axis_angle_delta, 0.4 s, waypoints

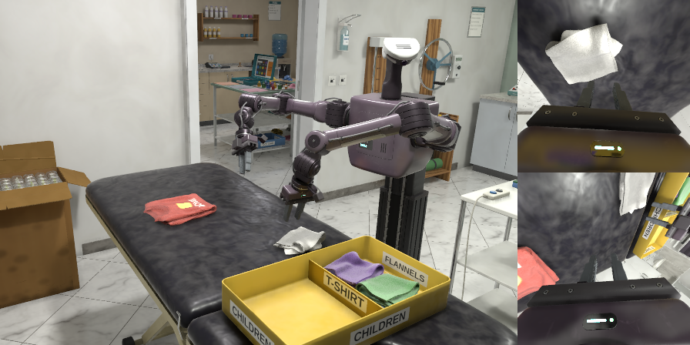R 495 -312 1049, 39 50 -78, -3 85 53, 26. L 515 -41 955, -3 -31 -95, 98 -22 3, 34. Base. Camera 1561 959 1576, -63 -71 -31, -75 66 2

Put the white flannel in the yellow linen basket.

right position: 0.0 0.1 0.0
left position: 2.0 -0.5 0.0; rotation: 0.33 0.93 -0.13 1.8
base: 0.0 0.0 0.0
